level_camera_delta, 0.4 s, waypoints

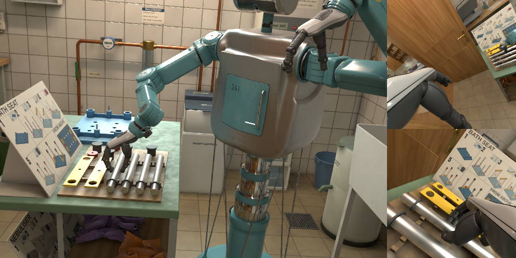R -219 573 1185, 0 99 -14, -100 0 0, 22, tips 15 28 124, 21 64 125, 4 65 125. L 281 136 912, 0 100 0, 89 1 45, 96, tips 15 12 123, 21 -106 124, 4 -106 125. Base. Camera 610, 2 33 94, 100 -8 0

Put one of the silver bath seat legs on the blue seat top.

R489448521507499502485t501506499i500496499m500497500 L500500500 B500500500
